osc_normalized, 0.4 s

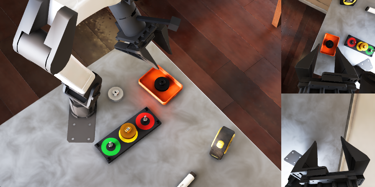R 239 -257 969, 41 11 -91, 81 -51 30, 75. L 262 384 961, 42 -28 -86, -60 -80 -3, 51. Camera 219 -225 1932, -1 46 -89, 100 2 0

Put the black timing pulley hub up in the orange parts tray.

[0.000, 0.000, 0.000, 0.000, 0.000, 0.000, -1.00, -0.051, -0.054, 0.050, -0.068, 0.041, -0.012, -0.37]
